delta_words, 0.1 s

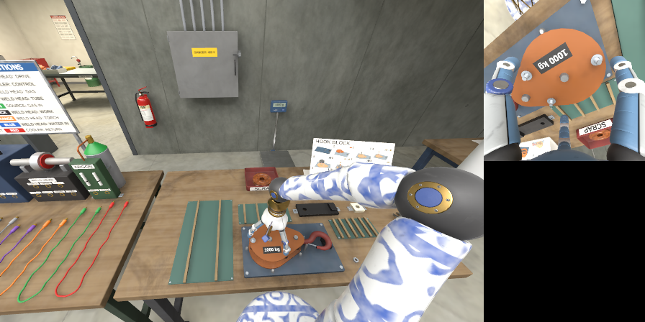R 113 634 377, -2 100 3, -54 -3 84, 142, tips 0 -81 147, 72 41 146, -72 41 146. Base. Camera 743, 0 60 80, 100 0 0

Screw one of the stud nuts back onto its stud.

R right 3 cw 1 close 2t500504500i495497501m506497501 B500500500
